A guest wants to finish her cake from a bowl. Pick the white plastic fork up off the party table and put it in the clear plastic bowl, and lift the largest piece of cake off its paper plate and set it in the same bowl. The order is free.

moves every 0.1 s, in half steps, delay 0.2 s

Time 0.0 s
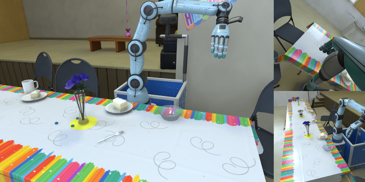C521 R619553527500600500463500407114t518487647i525624648m505625649r485625645l467623622e522493585

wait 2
Ri501500500r500488501l500497501
Ri502500500m502500500r500451492l502474508
Ri503500500r502430465l507437495
Rm502500500r503441437l509429462
Rr502473445l506454446
Rm501500500r501495471l501487458
Rl500500484
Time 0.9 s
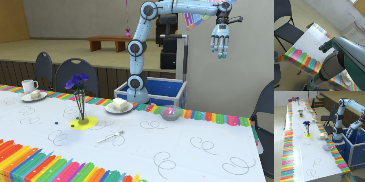C521 R619553527500600500463500407114t518487647i528624649m507625649r487552609l473558616e522493585

Ri500499500r501501498l500502493
R487504502t500503501i500494501m500496500
R470508501500502500500t500507501i500491501m500493500
R436516502500506500500t500510501i500489500m500490500l501500499
R408524502500508500500t500511500i500490500m500490500
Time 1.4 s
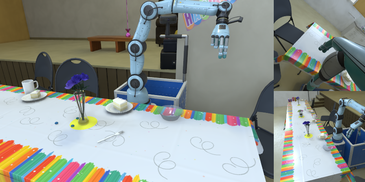C521 R619554527500600500463500407114t518488647i528622649m508624649r488548579l474546572e522493586

R385532505500510500500t500510500i500497500m500489500
R372536506500510500500t500504500i500497500m500495500
R368538506500510500500t500504500i500497500m500496500
R365538505500510500500t500508500i500496500m500498500r500500499l500500499
R365538505501510502500t500501500i500499500r499500500l500500499
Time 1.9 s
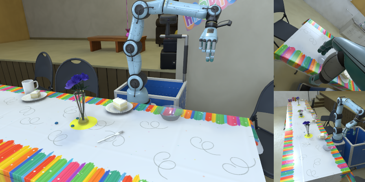C521 R601559527501600500458500409089t518503648i528610649m507608649r489548579l475547571e506492589

R365536505501510502500t500503500i500498500m500497500
R365536505499512503500t500497500i500501500m500499500l500500501
R365536505499512503500m500501500
R366538507499512503500i500501500m500501500
R367538504501510502500m500501500
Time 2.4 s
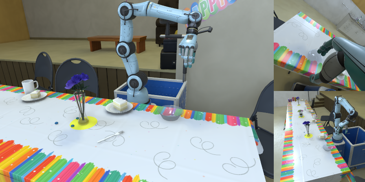C521 R576566528501600500453501412081t518507648i528606649m507606649r488548579l475547570e484493598

R367538504501510502500
R365536505501510502500
R366536507499510503500
R366536507499512503500
R365538505499512503500
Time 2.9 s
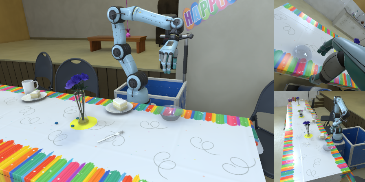C521 R545575529501600501445501416084t518505648i528607649m507607649r488548579l474547571e465498611

R365538505499512503500
R369538505498510501500
R374536505498510501500
R380538505499510503500
R387540506499510503500
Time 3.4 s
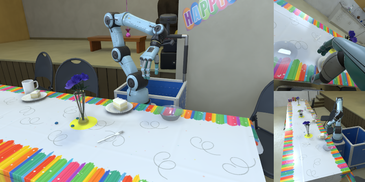C521 R517583530501600501439501421084t518505648i528607649m507607649r488548579l474547571e457507634

R393544505499510503500e601544600
R400550504499510503500e620546584
R403556502497510504500e635542564
R408564502497510504500e644534541
R411570503497510504500e647522516
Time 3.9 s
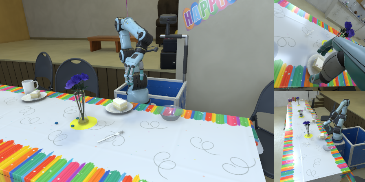C521 R496591531501600501435502424084t518505648i528607649m507607649r488548579l474547571e475516658

R415576503499508503500e645522492
R417578502499508503500e635514471
R428570502499508503500
R443556501
R463536502496506502500
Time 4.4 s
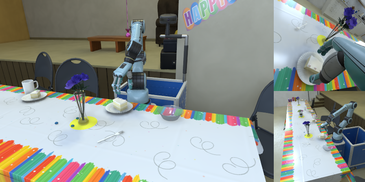C521 R476606532501600501430501429085t518505648i528607649m507607649r488548579l474547571e506521660

hold
hold
hold
R499500498501500502500
hold
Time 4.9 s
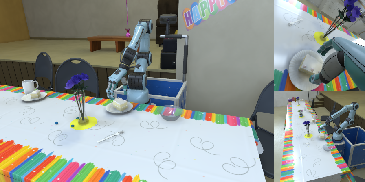C521 R469614532501600500427500432085t518505648i528607649m507607649r488548579l474547571e516520655

hold
hold
R503516501t500502500i500498500m500497500
R504532500t500504500i500496500m500495500
R504550500i500496500m500495500
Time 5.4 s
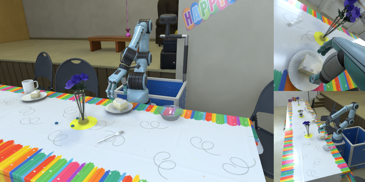C521 R469614532500600500427500432085t518505648i528607649m507607649r488548579l474547571e516520654

R504558500t500504500i500496500m500495500
R502558499t500504500i500496500
R500550500t500499500i500501500m500499500
R500532500t500501500i500499500m500499500r500500499l501500499
Rr501500500
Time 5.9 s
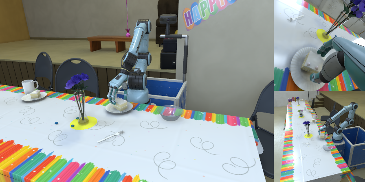C521 R469623532500600500427500432073t518510648i528601649m507600649r488548579l474547571e514521651

Rt500501500i500499500
Rt500502500m500498500r500500499l500500499
R500500500t500502500i500498500m500497500r499500500l500500501
Rt500506500i500494500m500494500l500500501
Rt500508500i500491500m500491500r500500501
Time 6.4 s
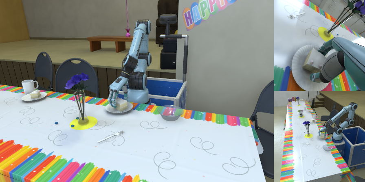C521 R469628532500600500427500432071t518511648i528601649m507598649r488548578l475547570e513521650

Rt500511500i500489500m500490500
Rt500511500i500494500m500495500
Rt500503500i500495500m500496500
Rt500503500i500495500
Rt500501499i500498499r500500499l500500499
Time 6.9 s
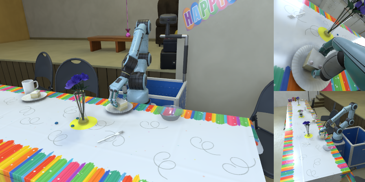C521 R469628532500600500427500432049t518522648i528590649m507588649r488548579l475547571e513521650

Rt500503499i500499499r500500498l500500498
Ri500499500m500498500r500500497
Rt500503500l501500498
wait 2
Ri500498500r500500499
hold
Rt500503500
R500494500m500498499
R500482500i500498499
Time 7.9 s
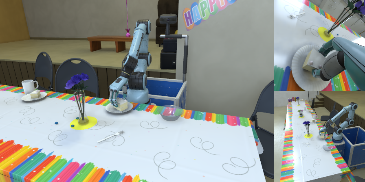C521 R469628532500600500427500432045t518524648i528587650m507585650r488548576l475547568e513521650

R500460500
R500436500
R500424500i500498500
R500426500
R500446500
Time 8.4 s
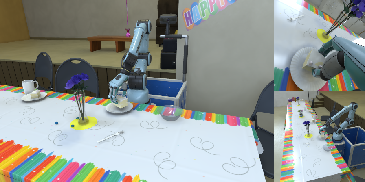C521 R469621532500600500427500432043t518525648i528586649m507584649r488548575l475547568e514521652

R500468500
hold
hold
hold
hold
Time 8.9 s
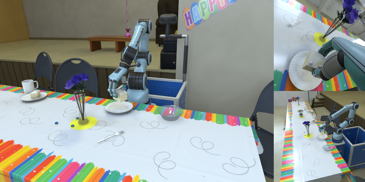C521 R469612532500600500427500432043t518525648i528585649m507584649r488548575l475547568e515520656

R514496493500502500500
R531494485500506500500
R550490476500508500500
R563488470500510500500
R576486464500512500500
R586486461499514498500
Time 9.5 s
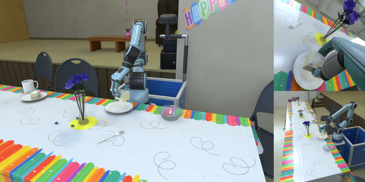C521 R474611529500600500425500434042t518525648i528585649m507584649r488548575l475547568e506520656

R593488458501516497500
R602490453501516497500
R613492448502518499500
R622494444502520499500
R625500442502520499500
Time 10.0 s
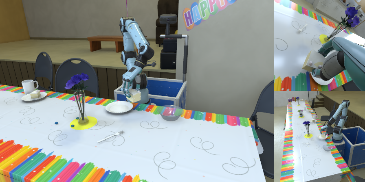C521 R493608521500600499418499442042t518525648i528585649m507584649r488548575l475547568e483515642

R627504441501520497500
R627508441501520497500r500500501
R625512442501520497500
R623516443501520497500
R616520446501520497500m500499500
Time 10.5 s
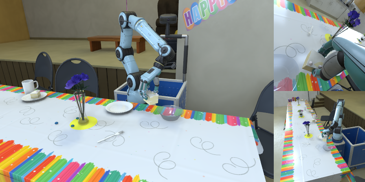C521 R518608509499600499411499455042t518525648i528585649m507584649r488548576l475547568e485506610

R606522449501518497500i500499500l500500501
R586520458501514497500
R563516470501510497500
R538508482501506497500
hold
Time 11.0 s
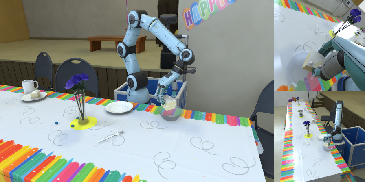C521 R540612499499600500406499467042t518525648i528585649m507584649r488548576l475547569e503505587

Rr500500501
hold
R500500500
Rt500501500
R500506500
R500518500
R500534500l500500501
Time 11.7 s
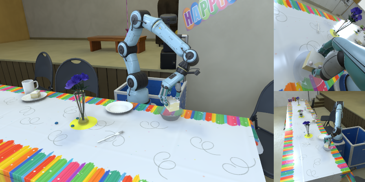C521 R544613497500600500405500469042t518525648i528585649m507584649r488548577l475547569e507505583

R502546499
R500552500
R500550500
R501546502
R501536502
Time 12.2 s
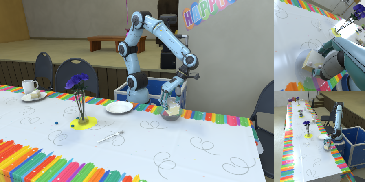C521 R544620497500600500405500469043t518524648i528585649m507584649r488548577l474546570e509507580

R500526500
R500516500
hold
hold
hold
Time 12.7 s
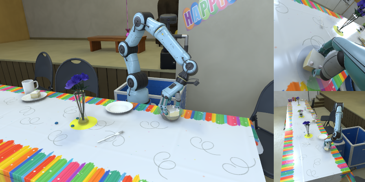C521 R544627497500600500405500469043t518524648i528585649m507584649r488548577l474547570e511509578

hold
Rt500500499i500501500m500501500
Rt500496500i500506500m500507500r500500501
Rt500492500i500510500m500511500
Rt500492500m500510500l501500501
Ri500505500
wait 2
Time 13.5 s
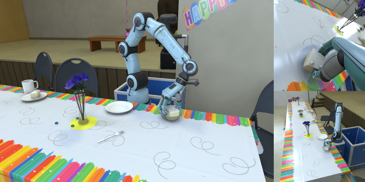C521 R544627497500600500405500469059t518518648i528594649m507594649r488548578l475546571e511509577

Rm500501500
R498488501
R498470501
R500446500
R500428500
R500426500
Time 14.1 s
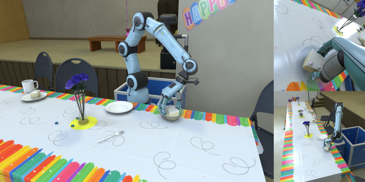C521 R544625497500600500405500468064t518515648i529596649m507596649r488548579l475546571e511508578

R500436500
R500460500
hold
R500494500
hold
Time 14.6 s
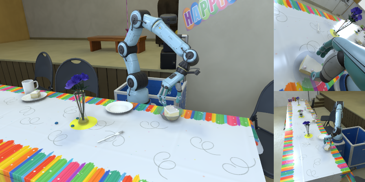C521 R544612497500600500405500468064t518515648i529596649m507596649r488548579l475546571e507505583

hold
Ri500501500
Rt500495501i498507501m499490497
Rt500486501i495517501m498473482
Rt500478500i493519500m499461460
Rt500479498i493516498m501468447
Rt500486498i494512497m502484465
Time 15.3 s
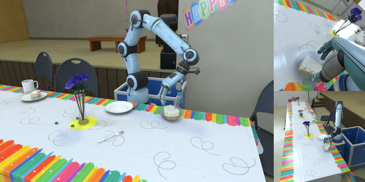C521 R544612497500600500405500469069t518505649i525609651m506575637r488548579l475546571e506505583

hold
Rm500500493
hold
hold
Rm500500499
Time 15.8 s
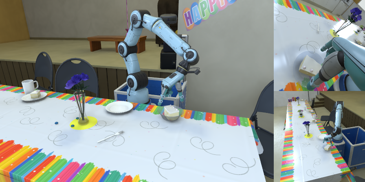C521 R544612497500600500405500469083t518487647i518624648m507552590r488548579l475546571e507505583

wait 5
R485500492500508500500t500505501i500493502
R466500481500516500500t500508501i500490502
R439502465500528500500t500511501i500488501
R417502453500536500500t500511500i500489500
R400504444500544500500t500511500i500490500
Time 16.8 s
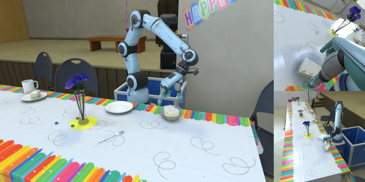C521 R542612496500600500404500472075t518492648i518618649m507552588r488548579l475546571e507505582

R392502441498548501500t500510500i500490499
R389504440499550503500t500509499i500490493
R390502438499550503500t500510492i500489487
R390504438499550503500t500511485i501491483
R390504438499548503500t501509483i502491487
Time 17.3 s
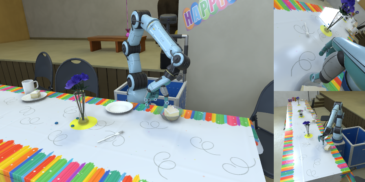C521 R520613484501600500400501505046t518510648i518597645m507552588r488548579l475546571e507506575

R388504438499550503500t501506488i502491494
R388504438499550503500t501506493i501490498
R388504438499550503500t501508498i500495500
R388504438501548502500t501510499i500495500
R390504438501548502500i501495500
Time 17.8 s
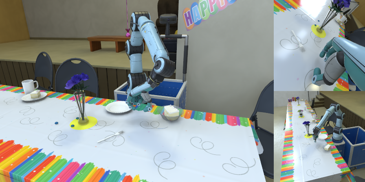C521 R498613471501600500408500540024t520525628i520581630m507552588r488548579l475546571e506508560

R388504438501548502500t500502500
R390504438498550501500t500501500
R391508439498548501500t500501500i500499500
R401520446498544501500t501503500
R416534454499538503500t500501499i500498499
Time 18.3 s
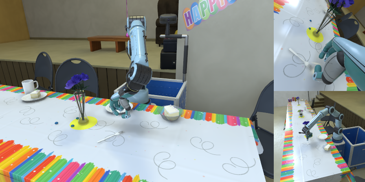C521 R477614460501600501425500566014t520532628i521576630m507552588r488548579l475546571e500514542

R440552467499526503500t500503498i500495498m500500497r500500497l500500498e467548440
R460562477499518503500t499500500i499500500m500500501r499500500l499500500
R479564488t500501501i500502501m500500501r500500501l500500501
R491558495l500500501
R497538499
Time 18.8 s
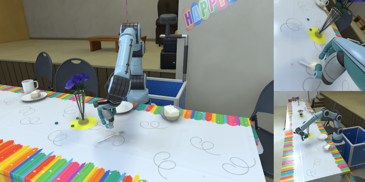C521 R461621450500600500444500583009t520536627i521574629m507552586r488548577l475546570e492523527

hold
hold
hold
hold
R500514500
R500528500
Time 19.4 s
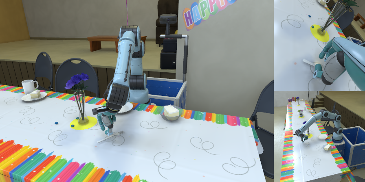C521 R459629450500600500446500584011t520536628i521576630m507552588r488548579l474546571e491526524

R498542501
R498548501
R500544500
R500534500t500502500i500498500
R500522500t500505500i500495500
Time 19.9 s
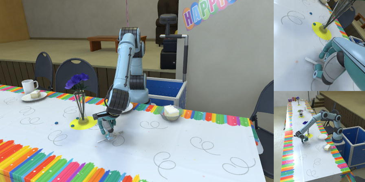C521 R459634450500600500446500584011t520536628i521576630m507552588r488548579l474546571e490528523

Ri500495500
R500506500i500495500
Ri500496501
Ri500496501
Rt500502500i500496501
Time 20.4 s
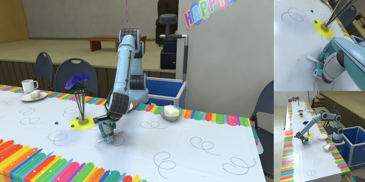C521 R459639450499600500446500584003t521541628i522571629m507552588r488548579l474546571e490529521

Rt500504500i500496501
Rt500504500i500496501
Rt500504500i500496501
Rt500500499i500499500
Rt501502498i501497498m500500499r500500498l501500499
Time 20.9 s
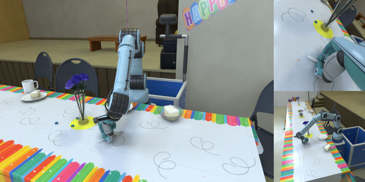C521 R459639450499600500446500584000t520544629i522566630m507552588r488548579l474546571e490529521

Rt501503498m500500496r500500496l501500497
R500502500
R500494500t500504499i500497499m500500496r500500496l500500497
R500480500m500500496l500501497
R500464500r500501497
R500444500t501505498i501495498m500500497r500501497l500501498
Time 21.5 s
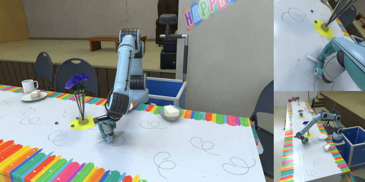C521 R459639450499600500446500584000t521544628i523565629m507552584r489548575l475547568e490529521

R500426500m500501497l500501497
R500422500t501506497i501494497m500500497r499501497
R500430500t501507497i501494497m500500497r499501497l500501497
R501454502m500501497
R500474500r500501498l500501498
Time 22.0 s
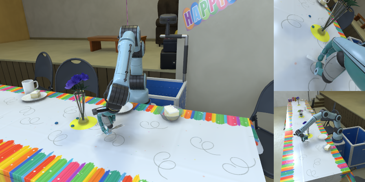C521 R459629450500600500446500584000t521544628i522565630m508552579r489549571l474548564e491525525

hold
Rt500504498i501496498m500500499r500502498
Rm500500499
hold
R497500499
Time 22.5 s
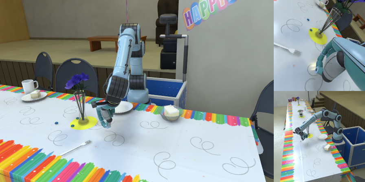C521 R459621450500600500446500584000t521548627i523562628m508553576r488550567l474550561e491523526

R486500494t500500499i500501500m500499503r500499502l501499502
R472502484500498500500t500493501i499508501m500499507r500499505l500499504
R458502478t500488503i498513501m500497510r500496508l501498508
R451504472500496500500t500489501i498512501m500499509r500498509l500498505
R446504471500496500500m500500507l500499503
R445504469500494500500r500500503l500500502
